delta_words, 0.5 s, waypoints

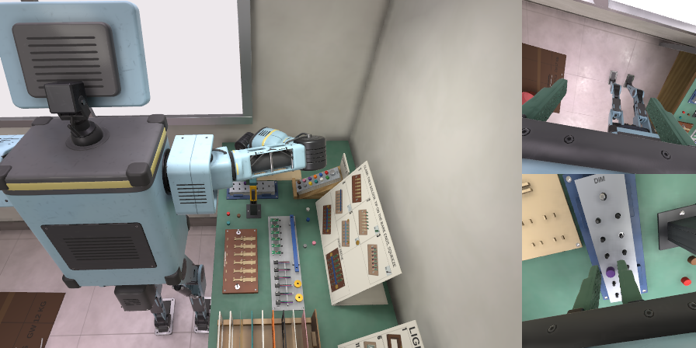R -49 1082 861, 0 100 0, 3 0 -100, 24. L -694 671 970, 0 100 0, 100 0 3, 110. Base. Camera 1146, 0 77 64, 100 0 0

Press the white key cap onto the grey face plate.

R right 112 up 4 near 32 tipaway 0 L right 1 B500500500
